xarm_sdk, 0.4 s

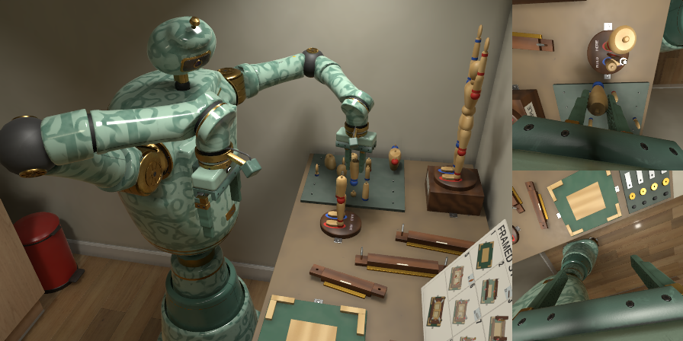R 299 -288 407, 0 0 -100, -1 -100 0, 110. L 449 283 190, 1 0 -100, -99 12 -1, 30. Base. Camera 665 -896 953, -36 76 -54, 92 38 -7
right.set_servo_cartesian([298.7, -288.4, 406.9, -180.0, 0.1, -0.4])
right.set_gripper_position(850)
left.set_servo_cartesian([448.8, 283.1, 190.4, -179.4, 0.3, -97.1])
left.set_gripper_position(232)
base.move(0.0, 0.0, 0.0)

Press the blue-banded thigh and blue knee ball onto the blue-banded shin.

right.set_servo_cartesian([298.8, -288.5, 406.8, -179.9, 0.1, -0.4])
left.set_servo_cartesian([431.3, 251.3, 200.0, -179.9, -0.1, -97.1])
left.set_gripper_position(0)
base.move(0.1, 0.0, 0.0)
